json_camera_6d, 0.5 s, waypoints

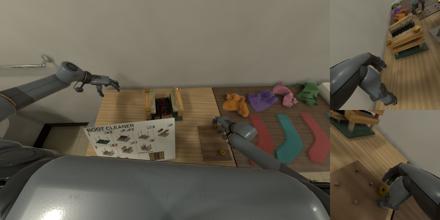R 353 116 757, 0 50 87, -20 -85 49, 49, tips 17 15 124, 27 80 125, 6 80 125, -13 40 66. L -346 -115 702, 0 50 87, -85 45 -26, 82, tips 17 2 124, 28 -96 125, 6 -96 125, -13 -41 66. Base. Head 4 60. Camera 743, 0 -50 -87
{"right": {"position": [0.353, 0.116, 0.757], "rotation": [-0.979, 0.177, -0.098, -0.202, -0.851, 0.485], "gripper": 0.049, "thumb": [0.017, 0.015, 0.124], "index": [0.027, 0.080, 0.125], "middle": [0.006, 0.080, 0.125], "ring": [-0.013, 0.040, 0.066]}, "left": {"position": [-0.346, -0.115, 0.702], "rotation": [0.521, 0.738, -0.429, -0.854, 0.453, -0.258], "gripper": 0.082, "thumb": [0.017, 0.002, 0.124], "index": [0.028, -0.096, 0.125], "middle": [0.006, -0.096, 0.125], "ring": [-0.013, -0.041, 0.066]}, "base": [0.000, 0.000, 0.000], "head": [0.070, 1.048]}

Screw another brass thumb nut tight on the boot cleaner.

{"right": {"position": [0.353, 0.118, 0.759], "rotation": [-0.980, 0.176, -0.098, -0.201, -0.851, 0.485], "gripper": 0.033, "thumb": [0.017, 0.021, 0.124], "index": [0.026, 0.070, 0.125], "middle": [0.006, 0.070, 0.124], "ring": [-0.013, 0.040, 0.066]}, "left": {"position": [-0.346, -0.115, 0.702], "rotation": [0.521, 0.738, -0.429, -0.854, 0.453, -0.258], "gripper": 0.083, "thumb": [0.017, 0.003, 0.124], "index": [0.028, -0.096, 0.125], "middle": [0.006, -0.096, 0.125], "ring": [-0.013, -0.041, 0.066]}, "base": [0.000, 0.000, 0.000], "head": [0.070, 1.048]}
